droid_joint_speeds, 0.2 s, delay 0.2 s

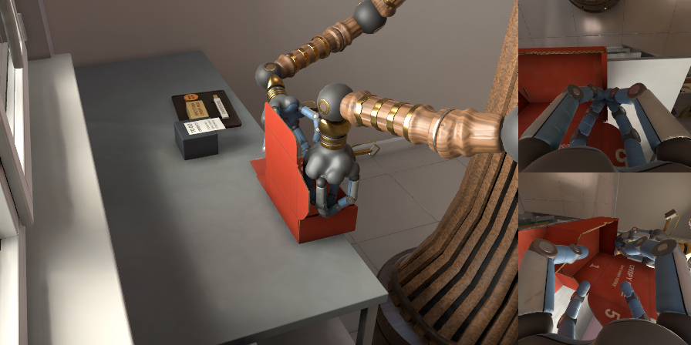R joints 79 43 -104 88 113 -66 -52, 574 -163 910, 5 93 -38, 66 25 70, 93, tips 0 -52 177, 60 1 179, 0 60 179, -57 0 178. L joints 35 65 -107 100 62 -80 26, 591 67 881, 0 1 -100, -69 72 0, 3, tips 0 11 175, 11 -1 176, 0 -11 176, -13 3 177. Torso joints 479. Base. Camera 1090 982 1675, -28 -78 -56, -94 33 0

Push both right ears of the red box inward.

[0.01, 0.00, -0.01, 0.01, -0.01, 0.00, 0.00, 0.40, 0.000, 0.005, 0.000, 0.000, 0.000, 0.000, 0.000, 0.000, 0.000, 0.000, 0.000, 0.000, 0.01, 0.00, -0.01, 0.01, -0.01, 0.00, 0.01, 1.00, 0.000, -0.010, -0.003, -0.013, -0.002, -0.009, 0.000, 0.010, -0.009, 0.009, -0.001, -0.009, 0.002, 0.000, 0.000, 0.00]
